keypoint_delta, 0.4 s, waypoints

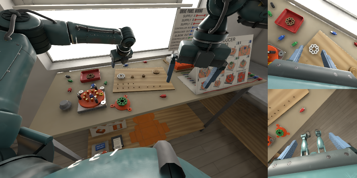R 181 206 260, 0 100 0, 97 0 -26, 110. L -93 292 535, -31 83 46, 83 1 55, 62. Base. Camera 426, 0 68 73, 100 0 0

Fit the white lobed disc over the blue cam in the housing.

R500500500 L502566505507497504504498510 B500500500
